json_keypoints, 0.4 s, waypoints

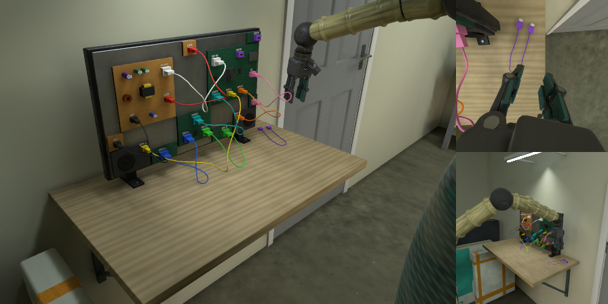R 901 -413 177, 13 -2 -99, -24 -97 -1, 41. Camera 14 575 589, 71 -54 -45, -60 -80 1
{"arm": {"points": [884.7, -409.7, 296.0, 907.9, -382.9, 177.4, 893.2, -442.2, 176.8]}}

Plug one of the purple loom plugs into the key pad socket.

{"arm": {"points": [989.5, -396.1, 170.5, 1007.2, -369.0, 50.9, 990.0, -427.7, 50.8]}}
